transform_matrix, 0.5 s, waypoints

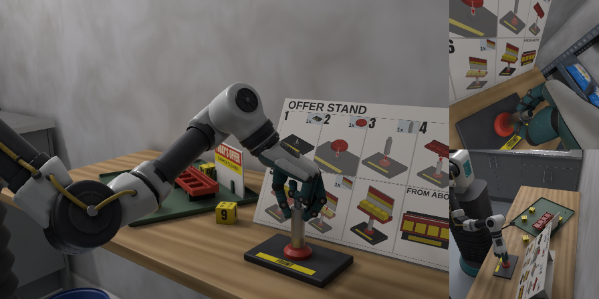R 496 -503 101, 1 1 -100, 51 -86 0, 17, tips 14 30 124, 24 62 126, 5 62 125, -10 41 57, -21 40 52. Base. Camera -181 -928 424, 73 64 -25, 65 -76 -4
matrix: 0.862 0.507 0.012 0.496 0.507 -0.862 0.009 -0.503 0.015 -0.001 -1.000 0.101; gripper: 0.017; thumb: 0.014 0.030 0.124; index: 0.024 0.062 0.126; middle: 0.005 0.062 0.125; ring: -0.010 0.041 0.057; little: -0.021 0.040 0.052
base: 0.000 0.000 0.000

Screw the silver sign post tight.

matrix: 0.865 -0.502 0.005 0.496 -0.502 -0.865 0.000 -0.503 0.005 -0.003 -1.000 0.101; gripper: 0.003; thumb: 0.017 0.047 0.119; index: 0.022 0.053 0.123; middle: 0.005 0.054 0.121; ring: -0.011 0.042 0.057; little: -0.021 0.041 0.051
